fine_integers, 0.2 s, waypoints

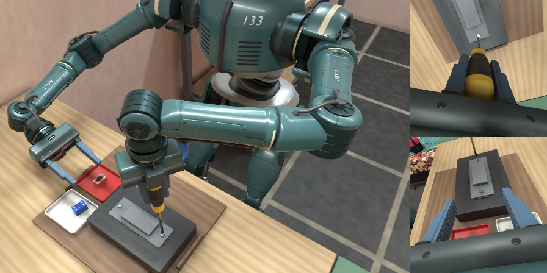R 530 -145 135, 0 93 -37, 100 0 -1, 66. L 524 84 221, 1 0 -100, -83 55 -1, 29. Base. Camera 781 375 773, -58 -39 -72, -56 83 0
52983,-14512,13526,-14849,-14782,-9964,6573,52437,8430,22147,-14845,27627,-50,2879,0,0,0

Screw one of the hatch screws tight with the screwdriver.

52990,-14486,13499,-14848,-14781,-9964,6573,52568,8407,22147,-20976,23295,-163,34,-20,22,-1
